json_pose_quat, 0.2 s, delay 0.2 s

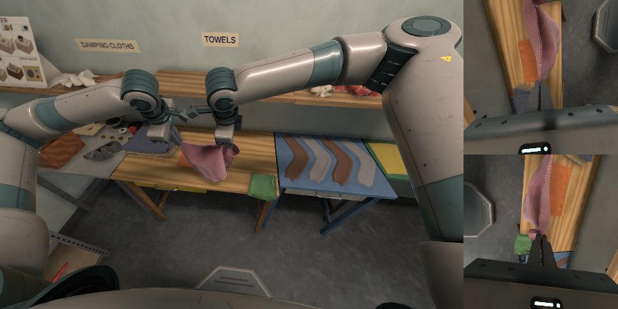R 544 59 1088, 34 -1 -94, 94 -2 34, 4. L 545 255 1083, 36 4 -93, -93 -3 -36, 3. Base. Camera 135 9 1486, 67 7 -74, 10 -100 0
{"right": {"position": [0.544, 0.059, 1.088], "rotation": [0.123, 0.705, 0.689, 0.118], "gripper": 0.004}, "left": {"position": [0.545, 0.255, 1.083], "rotation": [0.143, -0.707, 0.682, -0.119], "gripper": 0.003}, "base": [0.000, 0.000, 0.000]}

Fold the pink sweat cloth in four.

{"right": {"position": [0.522, 0.059, 1.085], "rotation": [0.121, 0.697, 0.696, 0.120], "gripper": 0.001}, "left": {"position": [0.520, 0.257, 1.087], "rotation": [0.146, -0.699, 0.693, -0.098], "gripper": 0.000}}
